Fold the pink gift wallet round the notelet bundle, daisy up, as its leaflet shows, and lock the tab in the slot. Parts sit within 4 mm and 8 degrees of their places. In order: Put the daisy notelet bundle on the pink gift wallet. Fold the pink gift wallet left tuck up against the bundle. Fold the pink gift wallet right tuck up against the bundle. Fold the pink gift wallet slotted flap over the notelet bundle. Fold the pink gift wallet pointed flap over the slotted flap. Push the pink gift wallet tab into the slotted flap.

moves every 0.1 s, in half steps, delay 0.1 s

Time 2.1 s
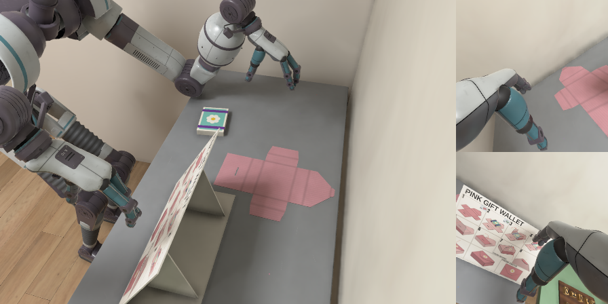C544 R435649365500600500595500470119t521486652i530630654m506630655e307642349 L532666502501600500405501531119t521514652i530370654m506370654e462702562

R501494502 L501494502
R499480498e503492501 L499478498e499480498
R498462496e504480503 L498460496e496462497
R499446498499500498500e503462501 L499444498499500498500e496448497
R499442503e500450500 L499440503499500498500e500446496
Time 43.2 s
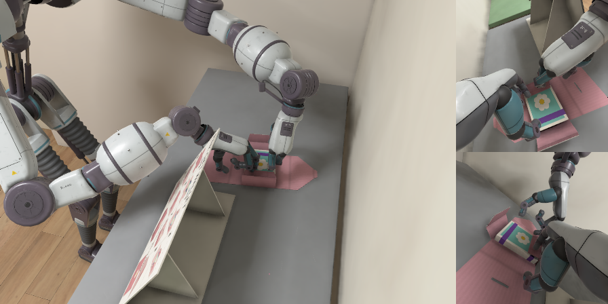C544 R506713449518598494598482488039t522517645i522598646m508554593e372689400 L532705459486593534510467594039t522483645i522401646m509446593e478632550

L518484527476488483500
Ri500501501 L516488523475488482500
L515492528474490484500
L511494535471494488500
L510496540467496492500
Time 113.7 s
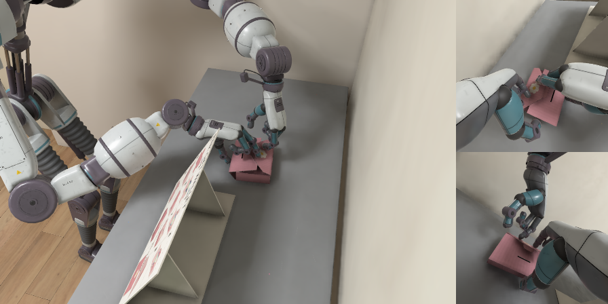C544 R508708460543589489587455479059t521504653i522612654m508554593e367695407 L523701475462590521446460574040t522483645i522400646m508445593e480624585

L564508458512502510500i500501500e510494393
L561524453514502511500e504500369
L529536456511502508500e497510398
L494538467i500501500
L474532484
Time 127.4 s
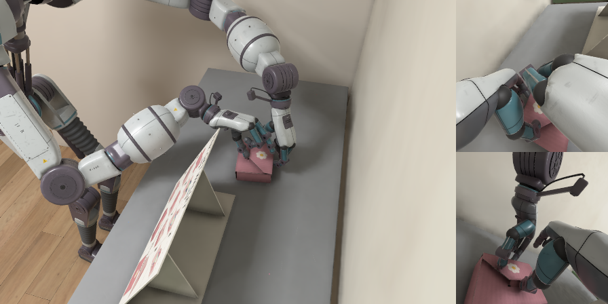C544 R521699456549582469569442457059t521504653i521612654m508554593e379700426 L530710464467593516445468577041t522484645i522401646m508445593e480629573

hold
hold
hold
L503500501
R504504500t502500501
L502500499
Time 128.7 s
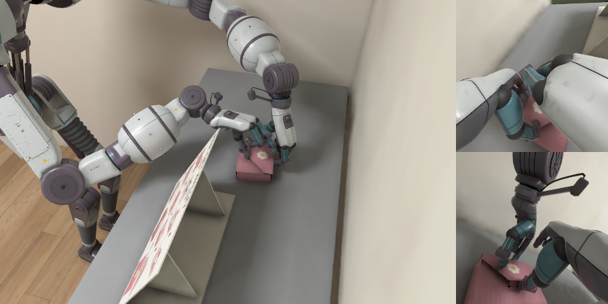C544 R521699456549582469569442457059t521503654i521612654m508554593e380699426 L531710464467593516445468577040t522483645i522400647m508445593e480629573

R506502499t503500499
Li500501499
Li500501499
R502500499
Rt502501501
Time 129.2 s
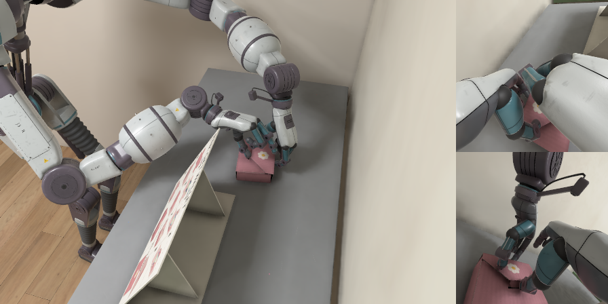C544 R522699456549581469569442457060t522503653i521612654m508554593e380699426 L531710464467593516445467577040t522483645i522400646m508445593e480629573

Li500502500
Rt502502501
L500500500497500499500
L498500501496500497500
R498502501
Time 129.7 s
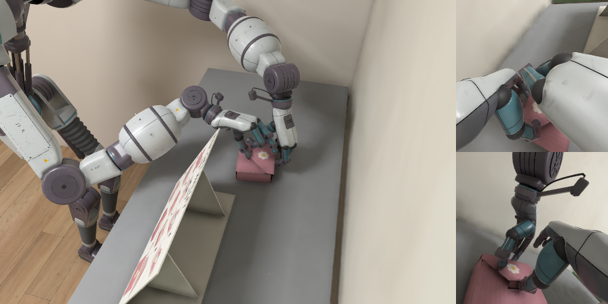C544 R522699456549581469569442457060t522503653i521612654m508554593e380699426 L531710464468593515445468577040t522483645i522400646m508445593e480629573

R496500502t501502500e499498494 L496502500
Rt501502500 L497502499
hold
Li501503499
hold
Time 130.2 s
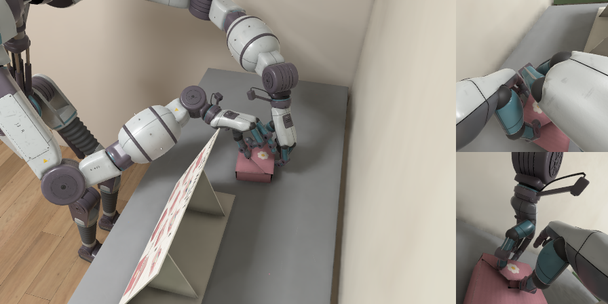C544 R522699456550581469569442457060t522503653i521612654m508554593e380699425 L531710464468594515444469577041t522483645i522400647m508445593e480629574

R500500500t501503500
R492496502500498500500 L500502500497500499500i500503500
R479494504500496500500
R463496506501490502500
R452502507503484505500t499500500
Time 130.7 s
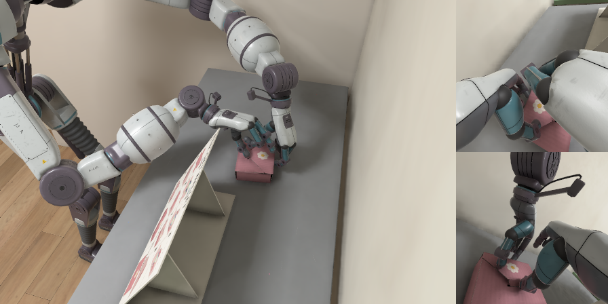C544 R520698456550581470569442458058t522505653i521612654m508554593e378699424 L531711464468594514444470577040t522484645i522402646m508445593e480629574

R457512504505478509500t499498500e460494449 Li500501500
R470520502506472512500
R486528503506474512500
R495534503505480509500 Li500500501
R505528502503488505500
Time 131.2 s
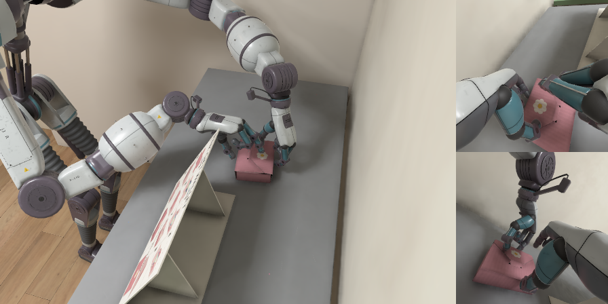C544 R510702458548586482581449471059t522504653i521612654m508554593e369698413 L531711464469594514444470577040t522483645i522402646m508445593e480629575

R511518499
R509508500
R504504500 Li500500499
hold
Li500499499
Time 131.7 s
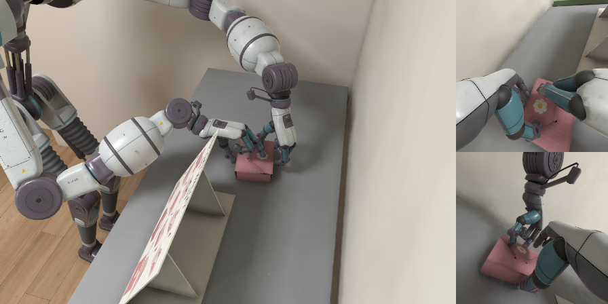C544 R512707459547587485583451475059t522504653i521612654m508554593e369697411 L531711464468594514444470577040t522483645i522402647m508445593e480629575

Lt499499501i500499500
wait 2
Lt499500500
hold
R501502502
hold
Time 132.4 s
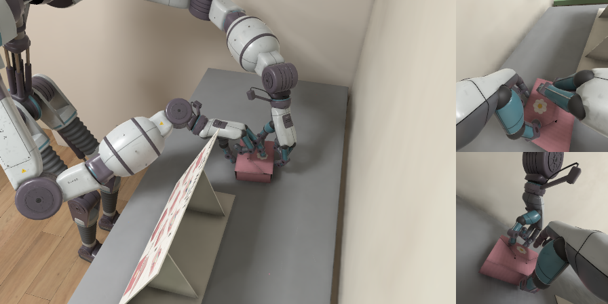C544 R512707459547587486583451475059t522504653i521612654m508554593e369697411 L531711464468594514444470577040t522483646i522401646m508445593e480629575

Lt500500499
hold
hold
hold
R504500498
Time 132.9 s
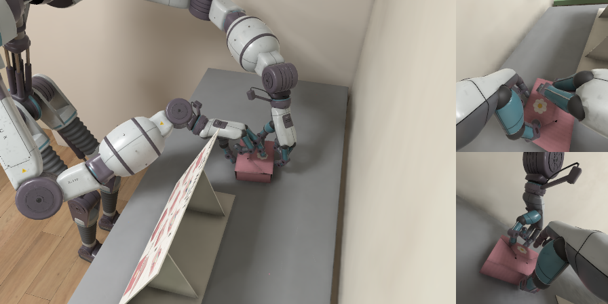C544 R512707459547587486583451475059t522504653i521612654m508554593e369697411 L531711464469594514444470577040t522483645i522401646m508445593e480630575

R506500499
R508498498 Lt500501500
R506498499 L498500501
R504500500 L496500500
hold
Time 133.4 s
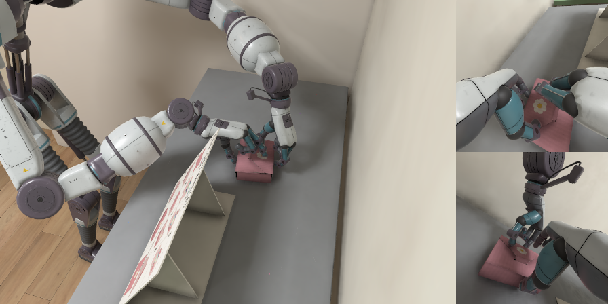C544 R513707459547587486583451475061t521502653i521612654m508554593e370697411 L531711464469594514444470577040t522483645i522400646m508445593e480629575

R502500499t500503500 L496500500t501500501
L496500500
hold
Rt501503501 Li500501500
Rt501504501
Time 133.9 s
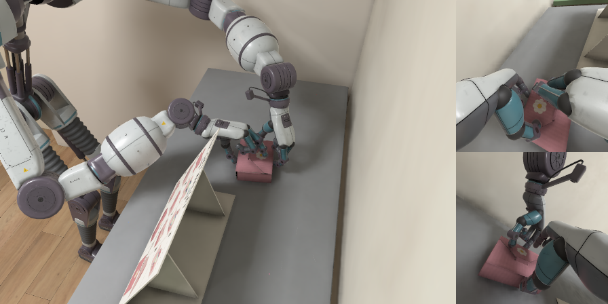C544 R514707459547587486584451475061t521502653i521612654m508554593e370697412 L530710464469594514444470577041t522483645i522400646m508445593e480629575

hold
hold
Li500502500
Rt501504500
Lt500499499
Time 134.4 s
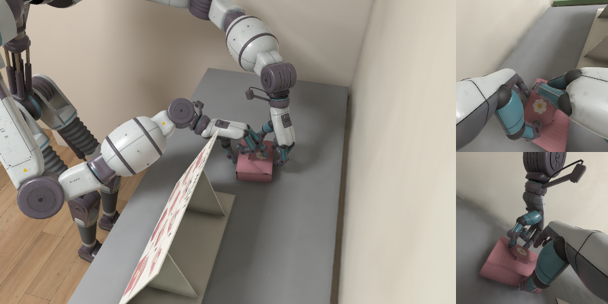C544 R514707459547587486584451475060t521503653i521612654m508554593e370697412 L530710464469594514444470577041t522484645i522400646m508445593e480629575

hold
hold
hold
Rt502503500
Rt502503501
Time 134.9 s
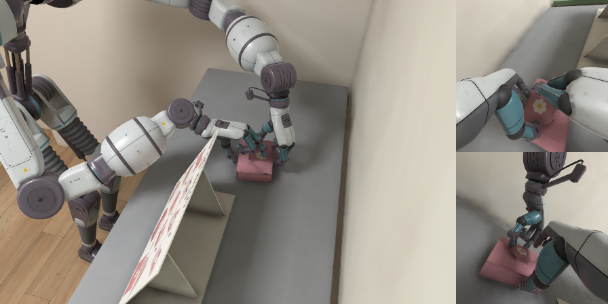C544 R514707459547587486584451475059t521504653i521612654m508554593e370697412 L530710464469594514444470577039t522482645i522400647m508445593e480629575

hold
Rt501504501 Lt499501501
hold
hold
Li500502500
hold
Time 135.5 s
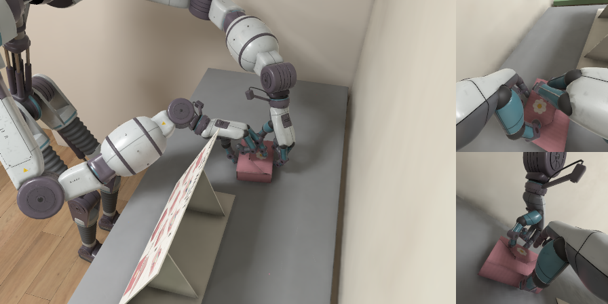C544 R514707458547587486584451475059t522504654i521612654m508554593e370697412 L530710464469594514444470577040t522483645i522400647m508445593e480629575

R504500500
Lt500500499
Rt500503499
hold
Li500503499
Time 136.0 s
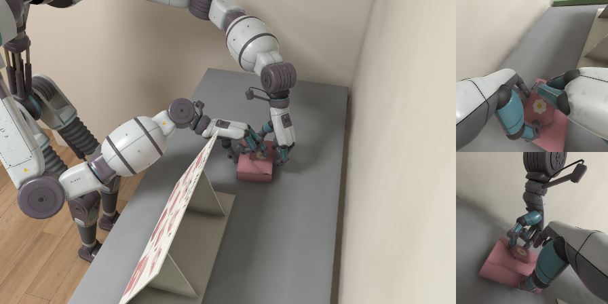C544 R514707458547587486584451475059t522504653i521612654m508554593e371697412 L530710464469594514444470577040t522483645i522400647m508445593e480629575

hold
Lt500500501
Rt500503501
R500500500 Li500502500
Rt500504501
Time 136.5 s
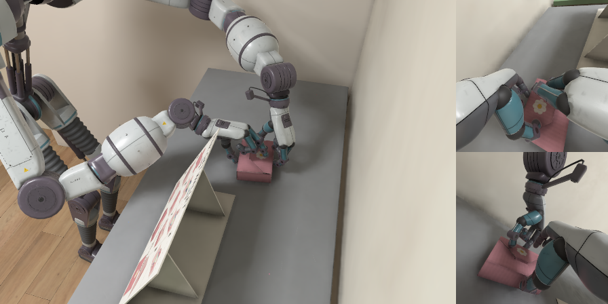C544 R514707459547587486583451475060t521503653i521612654m508554593e371697412 L530710464468594514444470577040t522483645i522401646m508445593e480629575

L498502501
R500500500 L498502501499502498500
hold
L498502501497500499500t500501500
Li500502500
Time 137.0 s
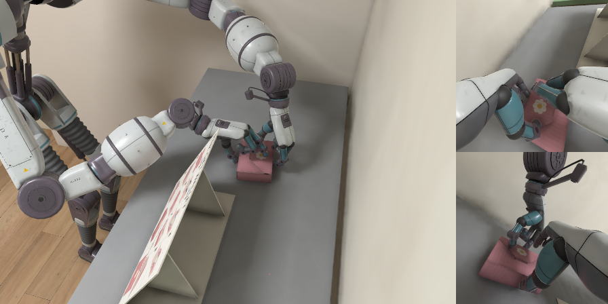C544 R514707459547587486584451475059t521504653i521612654m508554593e370697412 L530711464469594514444471578040t522483645i522401646m508445593e480629576

hold
hold
R499500498
R497500499
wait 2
Rt500502500 Li500501500
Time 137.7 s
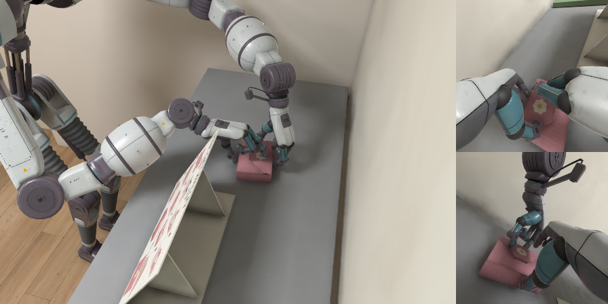C544 R513707459547587486583451475058t521504653i521612654m508554593e370697412 L530711464469594513444471578040t522483645i522401646m508445593e480630576

hold
hold
R498500501
L501500502503500501500
R498500501t500501500 Lt500500499
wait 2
L500502500497500499500t500500501
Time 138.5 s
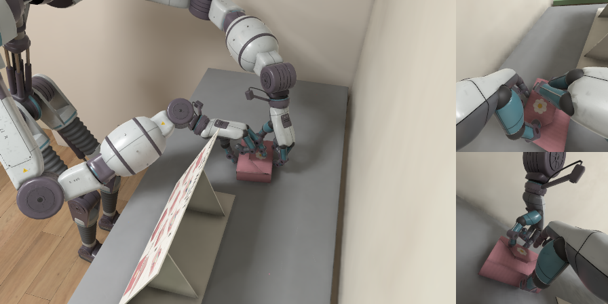C544 R513707459547587486583451475058t522505653i521612654m508554593e370697412 L530711464469594514444470577040t522483644i522401646m508445593e480630576

L500502500495500496500t500500501
Rt500499500 L501502502495500496500
L501502502495500496500
L500504500494500497500i500499500
L498506501493500495500i500499500
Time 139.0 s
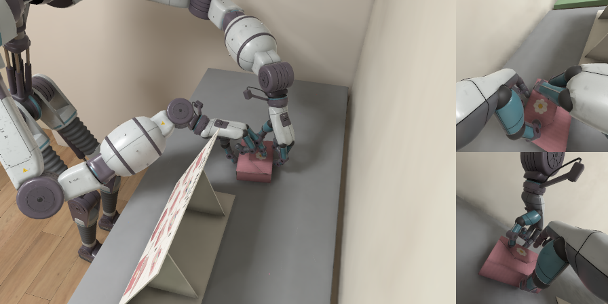C544 R513707459547587486583451475059t521504653i521612654m508554593e370697412 L530711464472595511443475578040t522483645i522402646m508445593e479630578

L498508501492500493500
L498508501492500493500
Lt499499500
L500510500496500497500
L500510500
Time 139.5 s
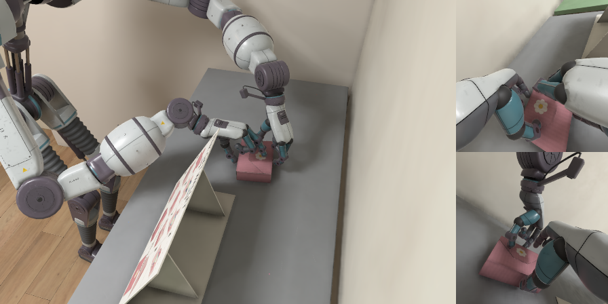C544 R513707459547587486583451475059t521504653i521612654m508554593e370697412 L530710464476597506442480579040t523483645i522401646m508445593e478631582

Lt498499500
L500510500500500500500
L501506497505500506500
L501502497512500510500e508486467
L503500496514500511500
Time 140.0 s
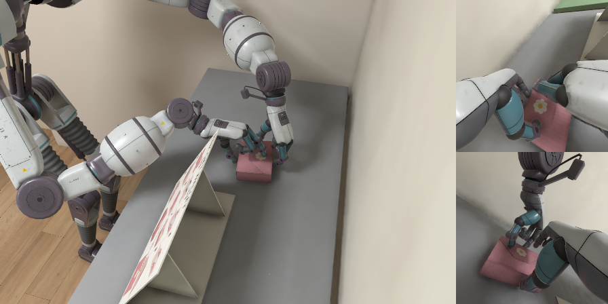C544 R513707459547587485583451475059t521504653i521612654m508554593e370697412 L530711464473596509443476579040t522483645i522401646m508445593e479631580

L500498496512500510500
L498500496508500507500t501501500
hold
hold
hold
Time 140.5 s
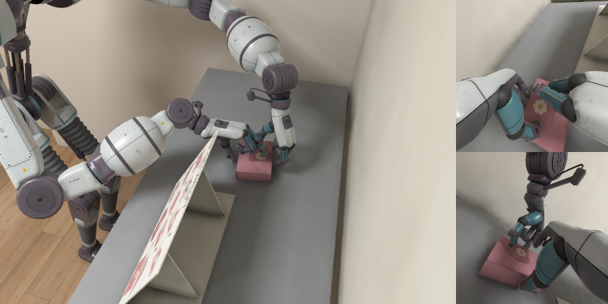C544 R513707459547587486583451475059t521504653i521612654m508554593e370697412 L530711464467593517445467576040t522483645i522400646m508445593e480629573

L496502502
R504500498 L496502500
R508500494e507494492 L502502495500502500500
R513500486500502500500 L511500486i500501500
R521502476500504500500 L520500474500504500500
R529502469502504499500t500502500 L529502465500506500500
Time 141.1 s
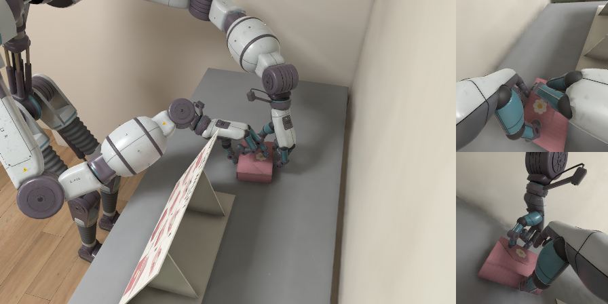C544 R515706457547587485583451474061t521502653i521612654m508554593e371696411 L530711463467593517445467577041t522484645i522400646m508445593e480629571

R533502465502506499500 L533502460500506500500
R533502465500506500500t500503500 L533502460500506500500i500502500
R528500472500504500500 L527500466500506500500
R521500480500504500500e513492495 L521500476
R513500486 L512500485499502498500
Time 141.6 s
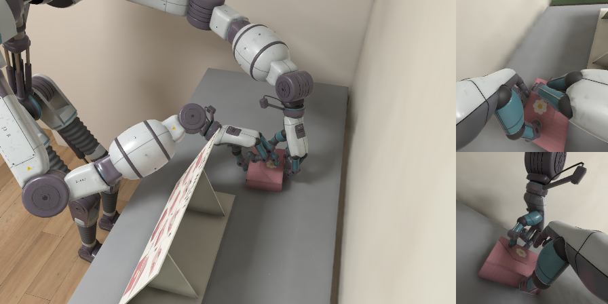C544 R522707449546587484582452470060t521502653i521612654m508554593e375694411 L539711454467593518449466579040t522484645i522401646m508445593e479630555

R508500494 L505500493
R504500498499500498500t500503500
Rt501504501 Li500501500
hold
hold
hold
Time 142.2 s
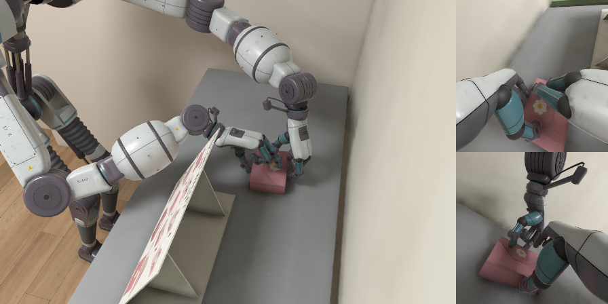C544 R524707447546587483582451469060t521503653i521612654m508554593e377693411 L540711452468593518450467580041t522484645i522401646m508445593e479630552

R494498501 L507496496
R484490504500500500500t501504500 L514486497
R464470510 L531458508e506470490
R447448512t500499500 L542432525i500499500e513456502
R436434515t499497500 L544420549
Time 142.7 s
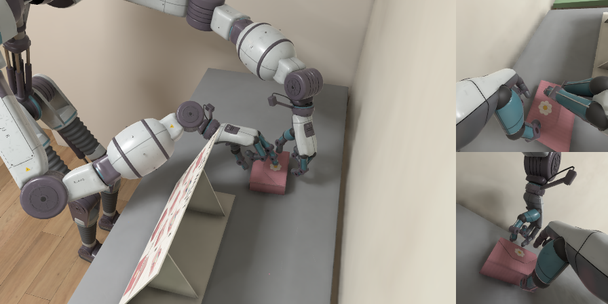C544 R519702448546587483582451469056t522507653i521612654m508554593e375694410 L545705452468593518450467580040t522484645i522402646m508445593e480627550

R432434517 L532432569
R434436516e484496481 L525442579
R442442514e488494481 L518454578
R460464510 L510474554
R479484504 L505486522
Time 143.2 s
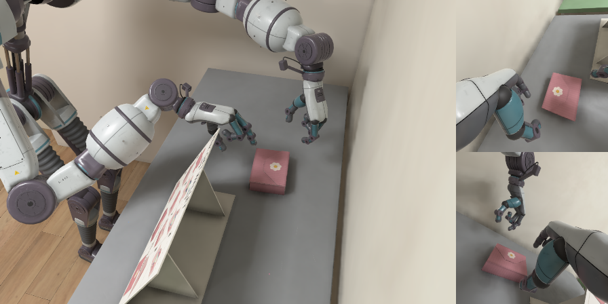C544 R503686452546587483582451470059t521504654i521612654m508554593e369693405 L552689471469593518450468580040t522484645i522401646m508445593e483619564

L502496504
hold
hold
hold
hold
